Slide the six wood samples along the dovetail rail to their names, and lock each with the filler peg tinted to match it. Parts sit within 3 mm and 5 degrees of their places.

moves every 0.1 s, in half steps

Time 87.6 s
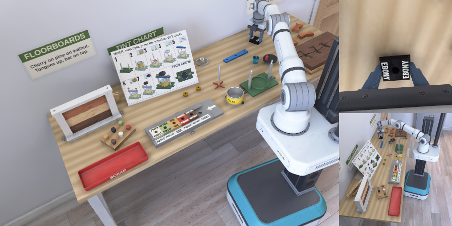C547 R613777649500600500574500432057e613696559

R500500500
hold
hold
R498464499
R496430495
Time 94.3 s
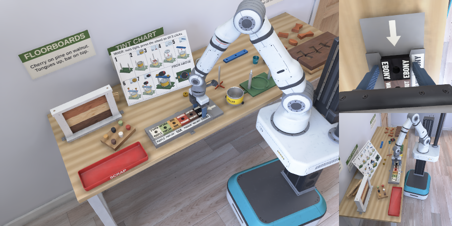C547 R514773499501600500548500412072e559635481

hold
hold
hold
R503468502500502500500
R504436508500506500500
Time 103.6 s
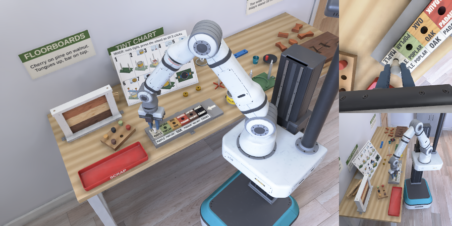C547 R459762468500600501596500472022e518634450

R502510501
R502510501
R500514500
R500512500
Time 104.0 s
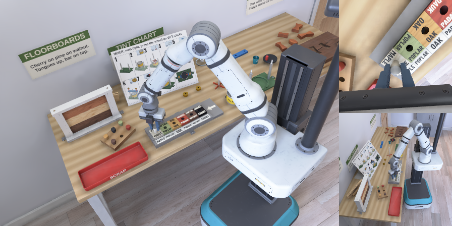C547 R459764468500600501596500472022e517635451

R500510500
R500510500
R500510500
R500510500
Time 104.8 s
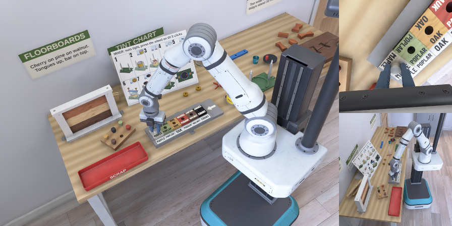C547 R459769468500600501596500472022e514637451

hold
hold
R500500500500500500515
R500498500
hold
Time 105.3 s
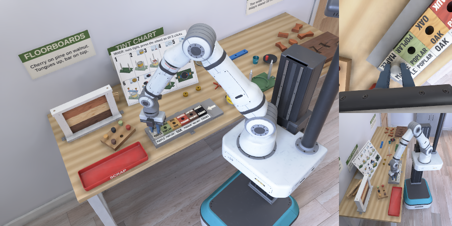C547 R459769468500600501596500472022e514637452

hold
hold
hold
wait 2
R493474503500498500505
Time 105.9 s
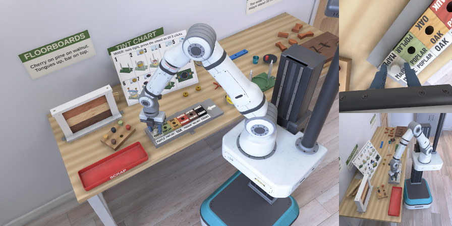C547 R459769468500600501596500472037e514637452

R481452509501496498500
R450454521506488499500
R421472532508482499500
R403488539510478497500
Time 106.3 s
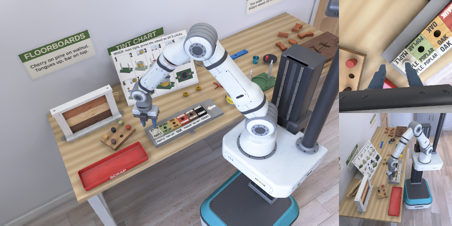C547 R450761472500600504598500479042e513637451

R402494540510476497500
R402498540510476500500
R399500541510476500500
R402502540510478500500
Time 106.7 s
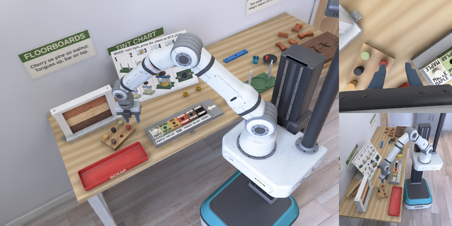C547 R429761480501599510600500496042e501647454

R409504538510478500500
R429512527509482501500
R452516519506486502500
R476512510503492502500
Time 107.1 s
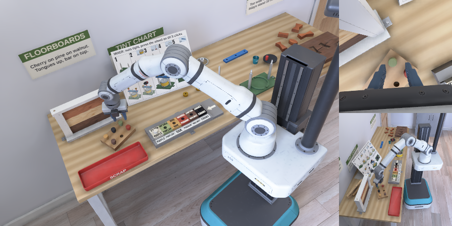C547 R414763486499599516600499509042e492658456

hold
hold
hold
R500514500502500501500
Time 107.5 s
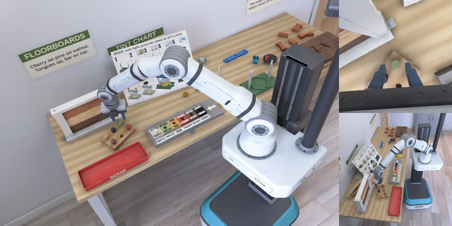C547 R413763487498599517599500511042e492659456

R502530501
R502536501
R499532502500500500460
R500520500500500500460
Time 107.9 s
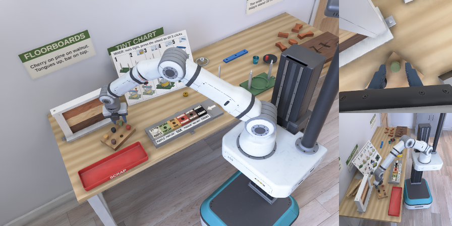C547 R413770487498598517599500511042e490661456

R500510500500500500460
R500500500500500500461
R500500500
hold
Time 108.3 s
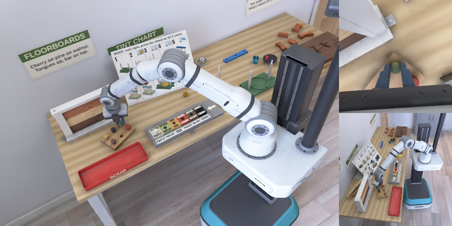C547 R413771487498598517599500511022e489662456

hold
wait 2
R500472500
R506444499
R529426494502488501500
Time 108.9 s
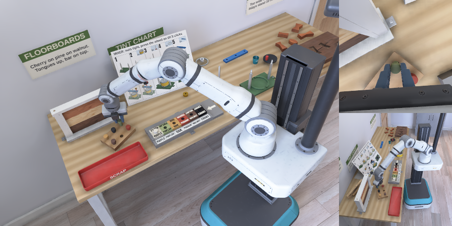C547 R413766487498598517599500511022e491659456

R561430487500476500500
R587448482500468500500
R602468478500464497500
R610486473500464497500
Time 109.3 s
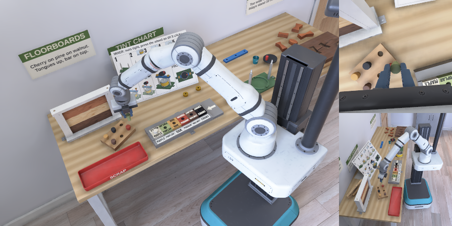C547 R426755484494598517596501528022e506643453

R610494473501464498500
R613498473500464500500
R612502475498464499500
R611504476498464499500
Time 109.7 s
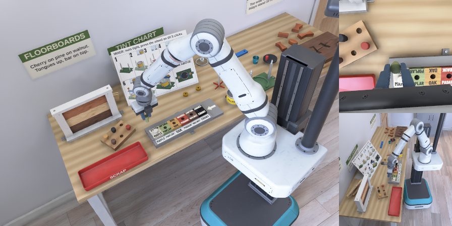C547 R452754478490598515584500554022e522631449

R605510477500466497500
R580520481501476498500
R551528487500486500500
R524522495498494499500
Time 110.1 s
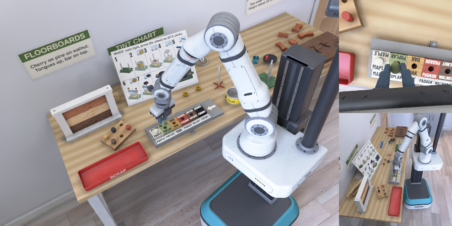C547 R469758475487598513573500569022e531627448

hold
hold
hold
R498502499
R497508500
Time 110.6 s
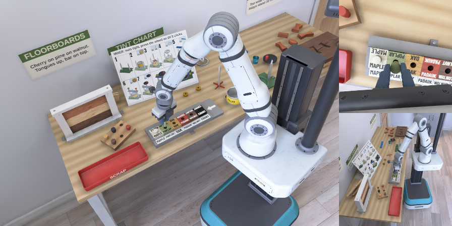C547 R470759474488598513572500569022e530627448

R497510500
R497512500
R500510500
R500510500
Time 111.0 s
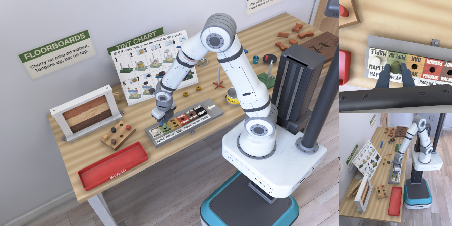C547 R470761474488598513572500569022e528628449

R500510500
R500512500
R500512500
R500516500
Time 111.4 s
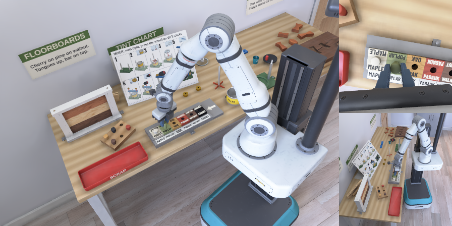C547 R470763474488598513572500569022e527629449

R499516502500498500500
R500510500
R500510500
R498512499
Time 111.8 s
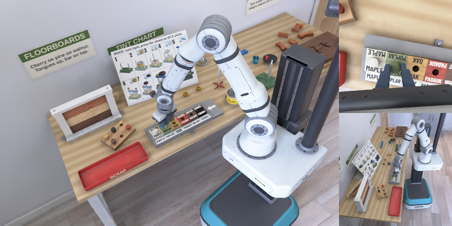C547 R470766474488598513572500570022e525630450

R498510499
R498510499
R498510499
R498512499
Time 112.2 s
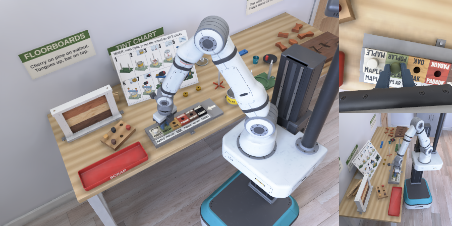C547 R470768474488598513572500570022e523631451

R498510499
R498508499
hold
hold
R497502500500500500515
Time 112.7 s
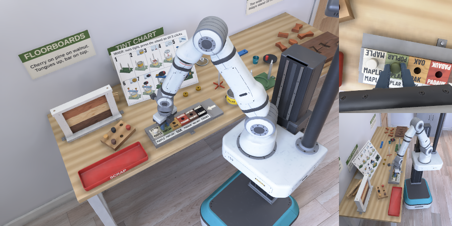C547 R470769474488598513572500570022e522631451

R497500500
hold
hold
hold
hold
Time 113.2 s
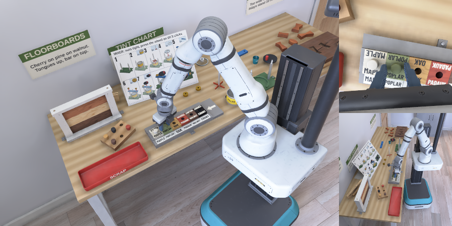C547 R469769474488598513572500570037e522632451

hold
hold
R491474499500498500505
R475454497500496500500
R443456493498492499500
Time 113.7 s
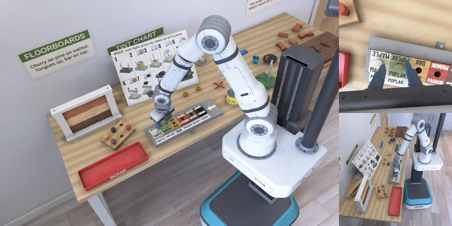C547 R466763474487598513570500571042e525630450

R413476491496488495500
R392490489495484494500
R392494486495484494500
R395496488495484494500
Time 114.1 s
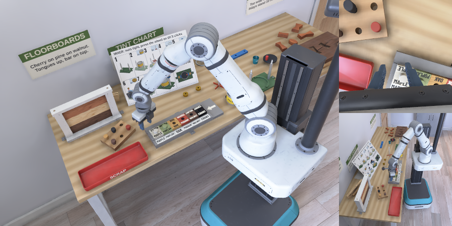C547 R445761471491599508562499578042e515635450

R393500487496484495500
R392500489495484496500
R393500487495484496500
R395500488496484495500
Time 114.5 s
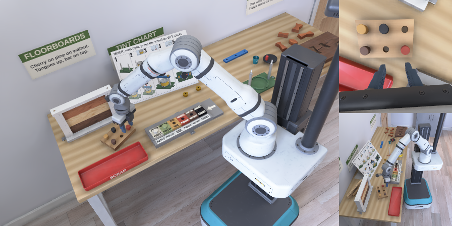C547 R423761469494600504553500585042e502646450

R395502488496484495500
R395502488496484495500
R403504491496486495500
R423512494498488496500
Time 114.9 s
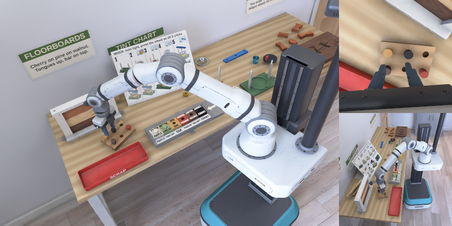C547 R403762467499600501544500590042e488662450

R447516494498490499500
R474510496498494499500
hold
R499500502
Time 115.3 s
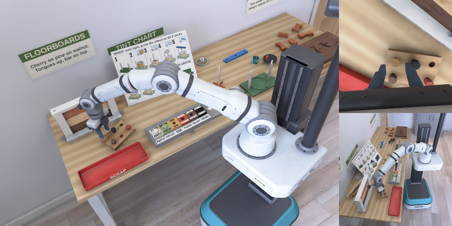C547 R398764466500600500540500592042e483670451

hold
hold
hold
R498514499
R496528499
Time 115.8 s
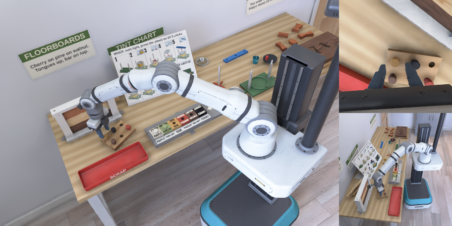C547 R398764466500600500540500591042e483671451

R496536499500502500500
R497532500502502501460
R500520500502500501460
R502510501500500500460
